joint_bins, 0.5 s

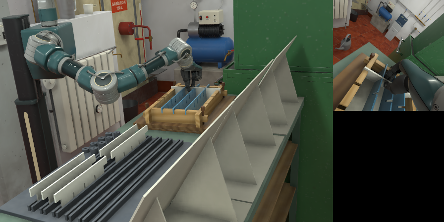R joints 64 27 -49 74 83 -76 -37, 635 -41 79, 2 6 -100, 32 95 6, 2, tips 14 38 125, 24 55 126, 6 56 125, -10 42 56, -22 42 51. Torso joints 658. Base. Camera 719 -1637 551, -11 94 -34, 99 9 -7

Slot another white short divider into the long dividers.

128 128 128 128 128 128 128 34 128 123 128 128 133 128 128 132 128 128 127 133 128 126 132 128 128 128 128
